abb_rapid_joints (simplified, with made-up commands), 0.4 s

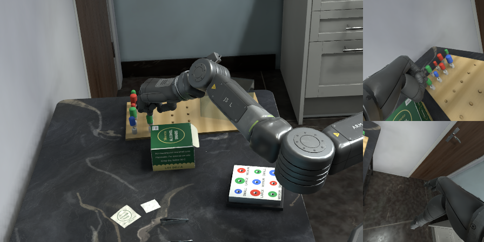R joints 152 39 -83 98 -89 97 -121, 562 -149 238, 0 0 -100, 100 0 0, 96, tips 15 -12 123, 21 106 124, 4 106 125, -13 107 122, -28 104 102. L joints 124 66 -89 98 58 -52 51, 711 353 66, 36 -6 -93, -93 -11 -36, 0, tips 22 -44 80, 17 -50 125, 6 -44 75, -10 -40 66, -22 -39 60. Torso joints 42. Camera 64 1330 796, 42 -73 -55, -88 -47 -5
T_ROB_R: MoveAbsJ [151.9,38.5,-82.7,97.8,-89.3,97.1,-120.7], v10, fine, tool0;
T_ROB_R: g_MoveTo 96.0;
T_ROB_R: Set_thumb [14.9,-12.0,123.1];
T_ROB_R: Set_index [21.1,105.6,124.2];
T_ROB_R: Set_middle [4.0,106.3,125.3];
T_ROB_R: Set_ring [-12.5,106.7,121.6];
T_ROB_R: Set_little [-28.1,104.3,102.2];
T_ROB_L: MoveAbsJ [124.0,65.8,-88.9,98.3,57.5,-51.9,51.2], v10, fine, tool0;
T_ROB_L: g_MoveTo 0.0;
T_ROB_L: Set_thumb [21.6,-44.5,80.5];
T_ROB_L: Set_index [17.0,-50.3,125.3];
T_ROB_L: Set_middle [5.7,-43.5,74.5];
T_ROB_L: Set_ring [-9.8,-40.3,66.1];
T_ROB_L: Set_little [-22.1,-38.6,60.0];
Set_torso [41.8];

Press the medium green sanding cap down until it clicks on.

T_ROB_R: MoveAbsJ [152.2,38.1,-82.6,97.1,-89.3,97.2,-121.1], v20, fine, tool0;
T_ROB_L: MoveAbsJ [123.3,65.3,-89.2,97.5,58.2,-52.1,50.7], v40, fine, tool0;
T_ROB_L: Set_thumb [21.5,-44.6,80.6];
T_ROB_L: Set_index [17.3,-47.2,124.0];
T_ROB_L: Set_ring [-9.9,-39.7,66.7];
T_ROB_L: Set_little [-22.6,-39.0,60.5];
Set_torso [39.7];
